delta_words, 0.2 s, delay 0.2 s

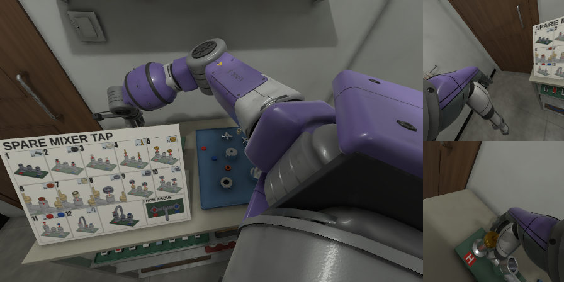R -323 394 485, 1 100 0, -39 0 92, 41, tips 15 19 124, 24 75 125, 6 75 125, -10 40 66. L -424 165 -171, 0 100 0, 86 0 -51, 96, tips 15 12 123, 21 -106 124, 4 -106 125, -13 -107 122. Base. Head -60 43. Camera 485, 0 68 74, 100 0 0

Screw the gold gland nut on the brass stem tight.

R left 1 away 1 ccw 9 close 5t500501500i500494500m500499500r500500500 L right 0 tipaway 0 B500500500 E501500
